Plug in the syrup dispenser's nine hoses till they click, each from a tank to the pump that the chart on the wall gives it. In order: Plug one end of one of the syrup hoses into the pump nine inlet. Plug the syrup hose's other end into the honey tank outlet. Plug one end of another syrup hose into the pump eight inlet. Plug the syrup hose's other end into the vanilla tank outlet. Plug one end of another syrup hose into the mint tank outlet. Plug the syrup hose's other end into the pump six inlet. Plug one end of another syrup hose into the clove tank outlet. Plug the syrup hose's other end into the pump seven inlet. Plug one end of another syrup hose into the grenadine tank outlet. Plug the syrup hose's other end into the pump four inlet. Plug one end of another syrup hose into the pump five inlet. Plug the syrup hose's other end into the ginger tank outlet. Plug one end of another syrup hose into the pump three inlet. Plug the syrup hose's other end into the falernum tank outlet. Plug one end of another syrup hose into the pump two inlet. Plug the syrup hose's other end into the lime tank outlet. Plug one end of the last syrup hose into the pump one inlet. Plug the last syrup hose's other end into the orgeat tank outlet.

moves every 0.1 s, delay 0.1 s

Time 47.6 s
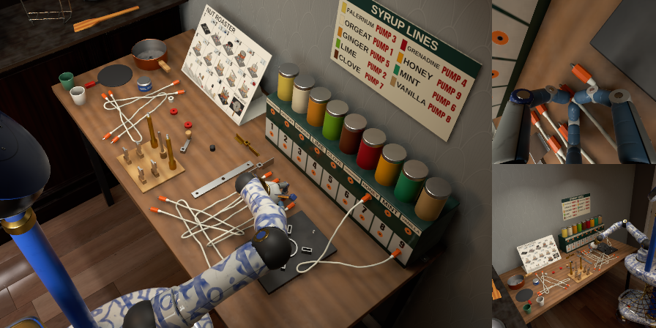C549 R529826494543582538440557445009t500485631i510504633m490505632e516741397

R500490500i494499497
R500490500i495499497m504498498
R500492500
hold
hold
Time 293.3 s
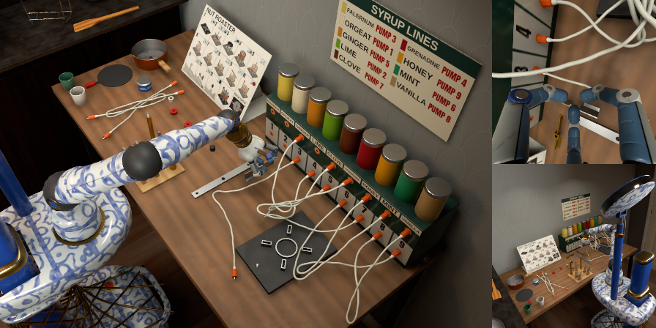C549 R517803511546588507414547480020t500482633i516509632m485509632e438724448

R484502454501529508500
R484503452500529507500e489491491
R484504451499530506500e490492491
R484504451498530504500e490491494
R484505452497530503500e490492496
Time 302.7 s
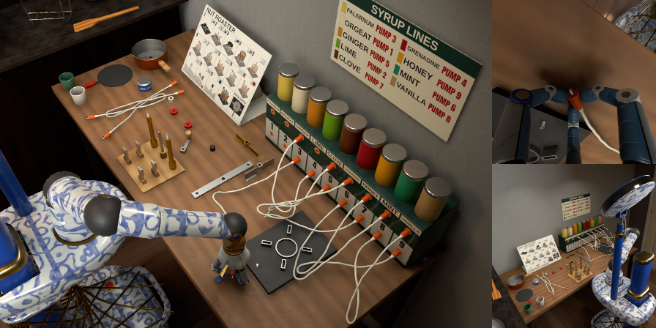C549 R493826428500600500443500582018t500484632i516508632m485507632e421729412

R482498495500505500500
R483501495500504500500
R488506496500503500500
R494509498i496498498m503500499
R498506499t500501500i498499500m501500500
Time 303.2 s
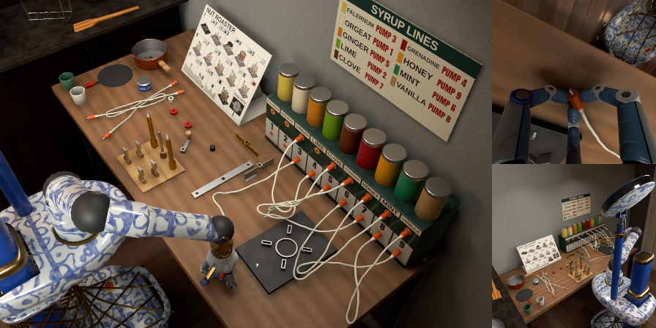C549 R485827426500600500449500586018t500484632i516508632m485507632e416724411

Rt500499500i501500500m499500500
Rt500498500i501501500m499501500
Rt500498499i502501499m498501499
Rt500497500m498502500
Rt500497500i503501500m497502500
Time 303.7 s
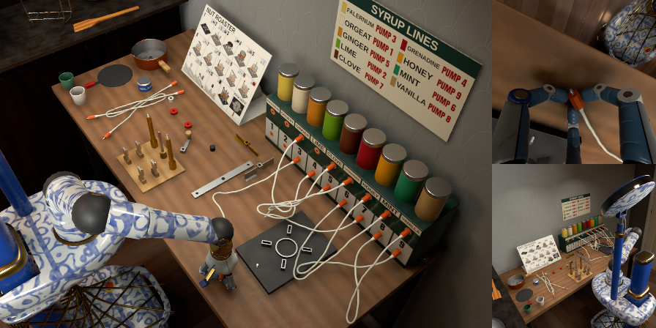C549 R485828425500600500449500586022t500482632i518510633m483508632e416725410

Ri502501500
Rt500498500i501501500m498502500
Rt500498501
hold
hold
R500498500e499502497
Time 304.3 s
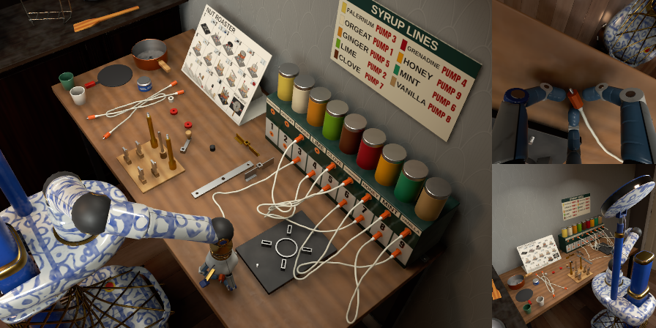C549 R485828425500600500449500586029t500478633i520511633m480511632e416725410

R500492501
R500486501499501500500t500503500i497499500m502499501
R499486504494505499500t500502500i498500500m501500500
R499489506488510497500t500504498i496498498m504498498
R498491509482515495500t500503500i498499500m503498500
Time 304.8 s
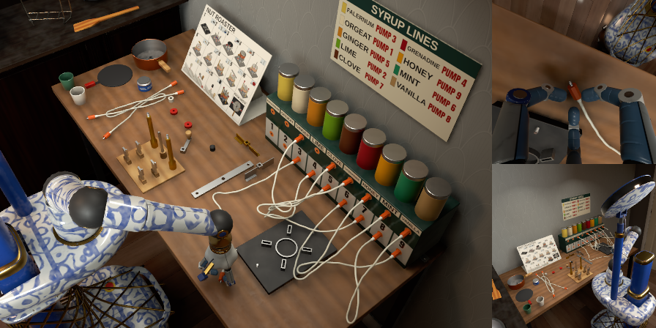C549 R485823426501600494454506589025t500480633i518510633m482511632e415722413

R498491511478518494500t500501499i498499499m502499499
R498491512476520494500t500500501i499500501m500500501
R499491511476520494500t500500499i498499500m501499500
R499492511478518494500t500503499i496498498m504498498e521501533
R500493509482514495500t500501500i499499500m501500500e519506524
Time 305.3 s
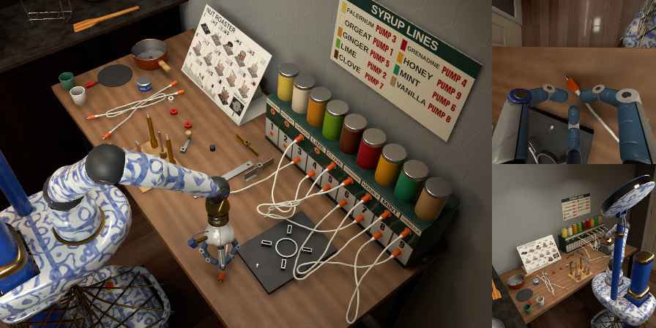C549 R484818431503589454489546588020t500482632i515509632m484509632e422711435

R500496505490508498500t500500501i501500501
hold
hold
Rm499500501
hold
hold
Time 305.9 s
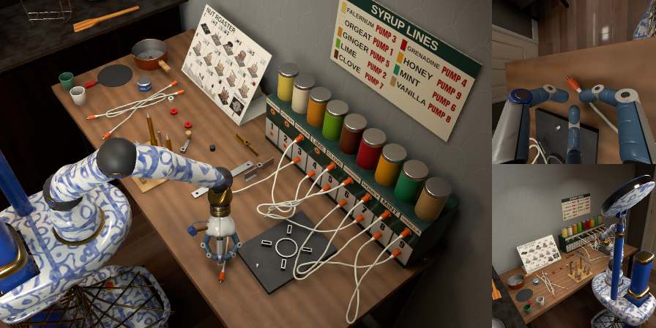C549 R483817432501582443499557582019t500482632i515508633m485509632e427713442

R501508496500503500500
R502516492499507500500
R503519491500507500500
R501518493500506500500
R500515495
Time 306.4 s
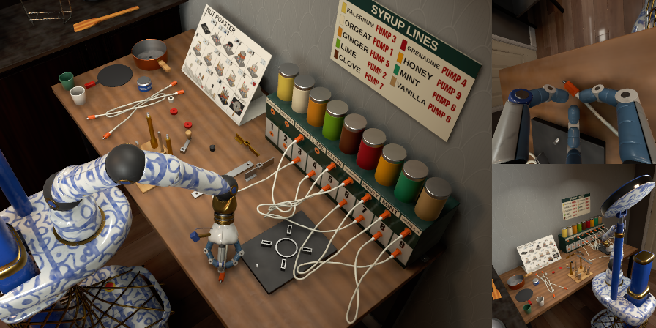C549 R484823429495582443506557582019t500482632i515508633m484509633e431717440

R500513498
R500508499
hold
Ri496498500m504499500
hold
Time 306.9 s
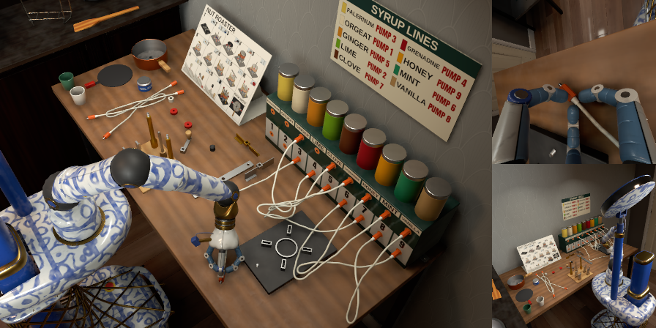C549 R484827428494582443508557581019t500482632i515508632m485508632e434720440

Ri496498500m504499500
Rt500500501i495498500m504499500
Rm504499500
Ri495498500m504498500
Rt500501500i498499499m502500499
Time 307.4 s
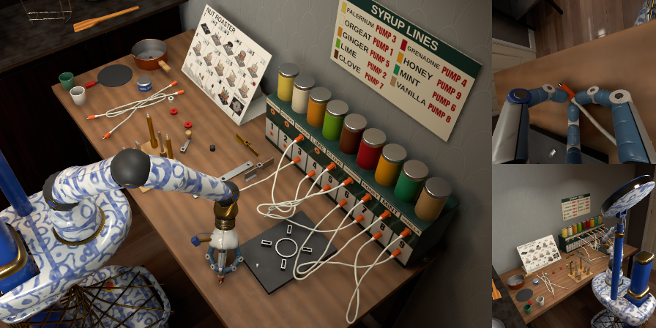C549 R484827428495582443508558581012t500481632i509505633m489505633e434721440

Rt500504499i495498497m505498497
R500500499i494498496
R500497499m505498497
R500494499
R500491500t500503499i494497496m506498497
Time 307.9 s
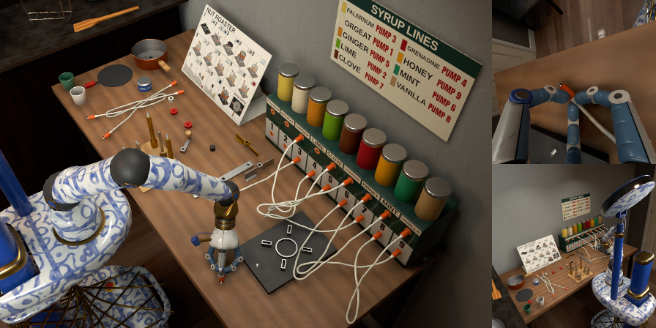C549 R484827428494582443508558581009t500484631i509504633m489505633e433720440

R500490500
R500490500
R500492500
Rt500502500
hold
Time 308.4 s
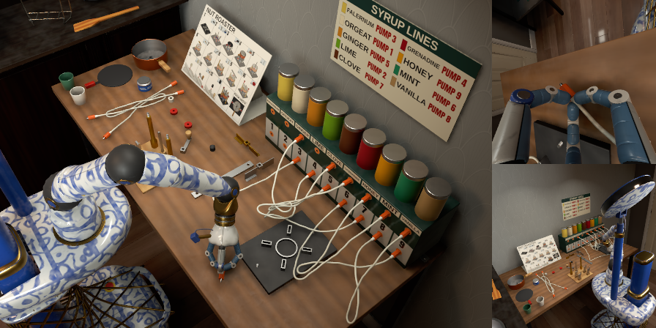C549 R484822428494582443508557582008t500485631i509504633m490504633e431717441

hold
R501490505500495500500t500505497i489495492m511495493
R503480511500489500500t500506497i488494491m512494492
R505471516500485500500t500506496i487493490m513494491e482482505
R507466519500481500500t500506497i486493489m513494490e478479505
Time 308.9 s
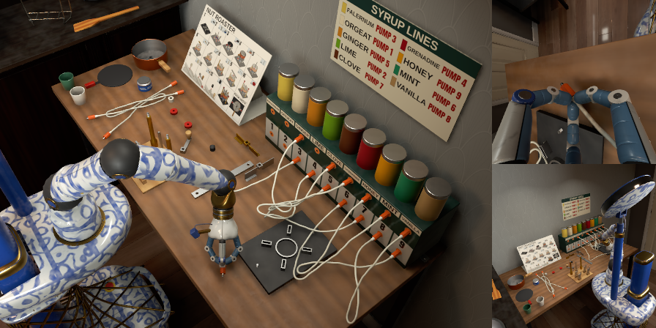C549 R485816431501582442499558582004t500489629i509502633m490503633e428714442

R507464521500479500500t500504499i484495489m514495490
R507464523500479500500i484494488m515495489
R506466526501479500500t500505498i483494487m516495488
R504469529501478501500i482493486m517494487
R503473532500477500500t500506497
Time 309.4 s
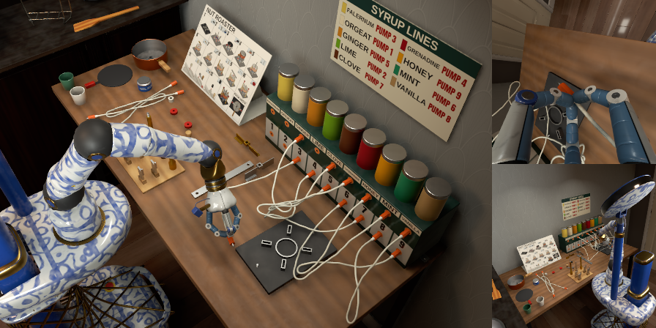C549 R490797445524582448467557575002t500491629i509502633m490502633e415702447

R502476535500476500500i481492485m518493486
R501478536500476500500t500507496i480492483m519493484e476489508
R502478536501475500500i479491483m520492484e477490507
R502479536501476500500t500508496i479491482m521492483e477490508
R502478536500476500500t500509495i478491481m521492482e479491509
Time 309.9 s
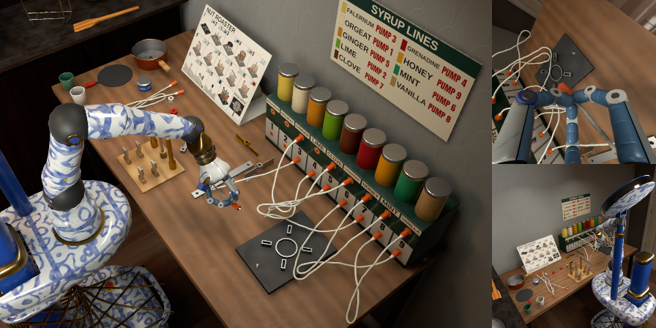C549 R491784465545582464436558551002t500492629i509501634m491502634e401695452

R502480536500475500500i477490479m522491480e481493507
R502483538501475500500t500510494
R502489539501476500500
R503494541501476500500
R503499542501476500500
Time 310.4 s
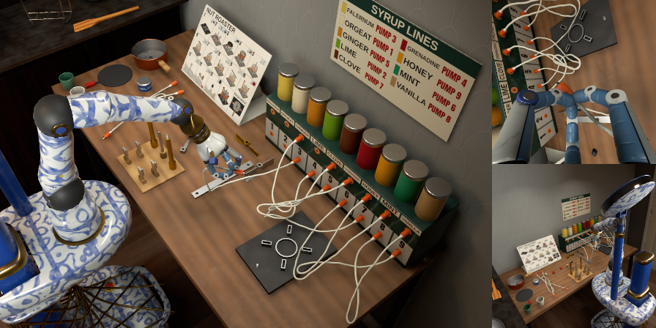C549 R492775487556582487420558517001t500492629i509502634m491502634e393692456

R503502542501477500500
R503503542501477500500
R503504541501477500500
R503504542501479500500
R504504541500482501500
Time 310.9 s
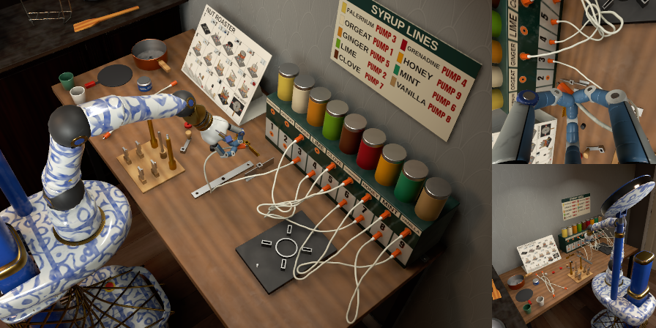C549 R493776511556582513420558481001t500492629i509502634m491502634e402695451

R505504535500484500500
R508506528501486500500i476490479
R514509529501489500500
R521513534501492500500
R524515537501493499500
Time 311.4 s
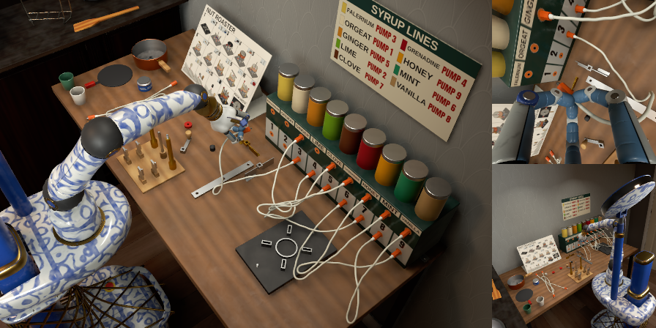C549 R498779530550582527428557461001t500492629i509502635m491502634e418704450

R524515537500492499500m523490479
R523514536500492499500
R521513535501493499500i476489478
R517511528501496499500
R514508519
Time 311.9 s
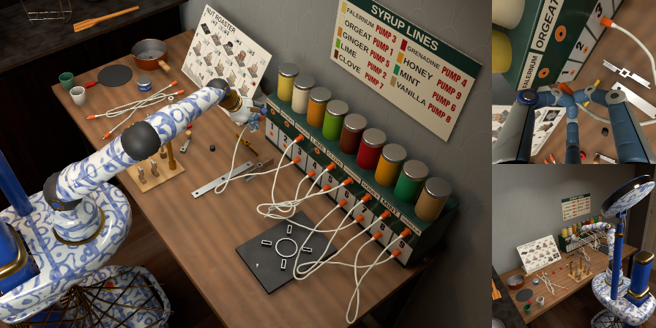C549 R510787550546582534434557451001t500492629i509502635m491502634e436719461

R508504509
hold
hold
hold
hold
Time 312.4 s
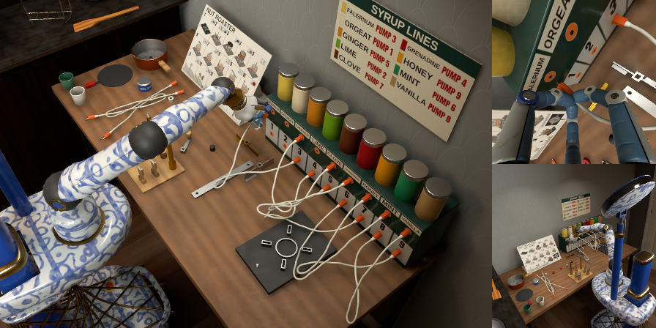C549 R513788554546582534434558452001t500492629i509502635m491502634e440723465

R505498503499499501500
R508497505
R508498506499500501500
R506499505
R505500505
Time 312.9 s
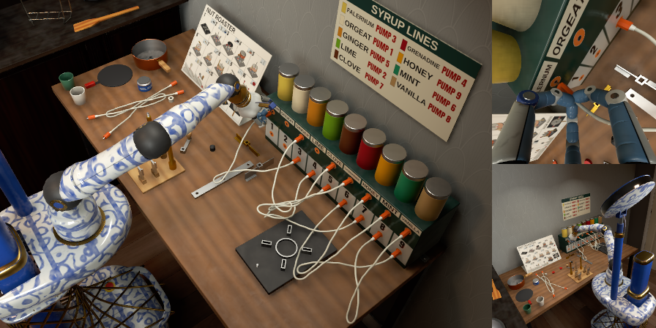C549 R516787556545583534434556450001t500492629i509502635m491502634e442725468

R506500504
R508500505
R509501507
R510501508t500509494
R509502507
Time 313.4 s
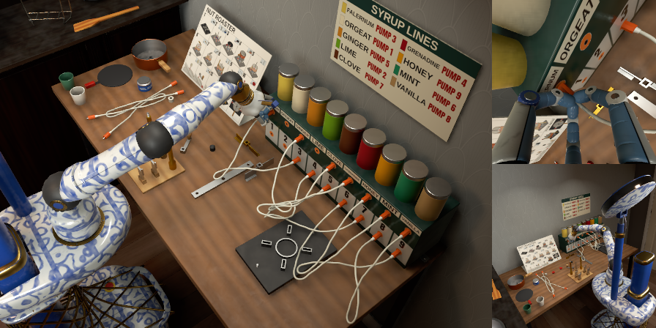C549 R519787557545583533434556450001t500494629i509503635m491503635e443728471

R508502506
R507502505
R502502502i475486478m524487479
R497501498
R497501498
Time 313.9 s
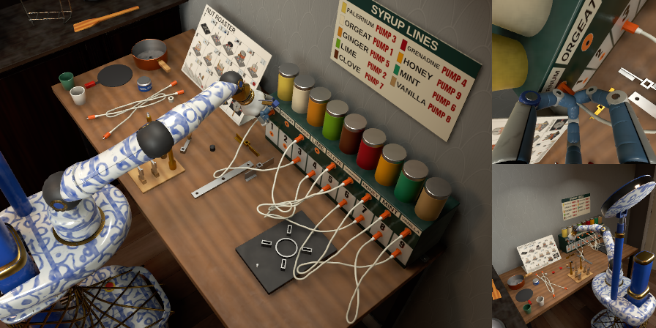C549 R518787557545583533434556450001t500494629i509504635m491504635e443728471

Rt500510493m524489478
Ri475488477
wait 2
R499500499t500506495i482492483m517493484
Rt500497500i496500493m504501493
Rt500490502i506506497m495506497
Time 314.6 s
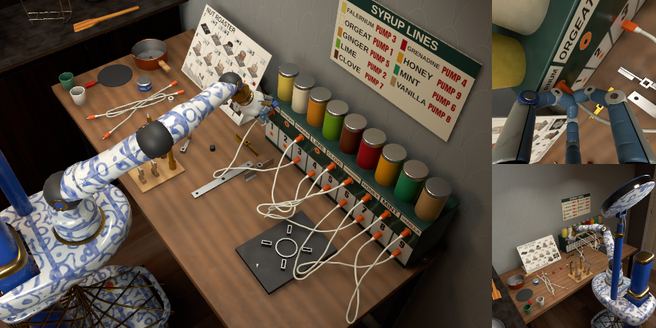C549 R518788557545583534434556450001t500492630i508502635m491502635e443727470

Rt500490503i507508498m493508498
Rt500491503i508508499m493508500
Rt500495502i504503501m496503501
Rt500498501
hold
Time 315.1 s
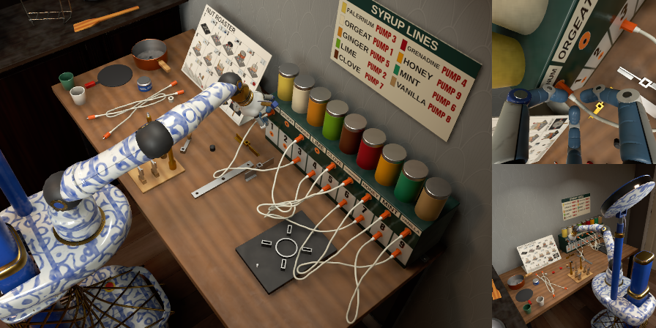C549 R518787557545583534434556450021t500481633i516510633m484510633e442727470

R499500500t500501500
hold
R498500499
R497498498
R496492496
R494486496500500501500t500497500i502501500m498501500
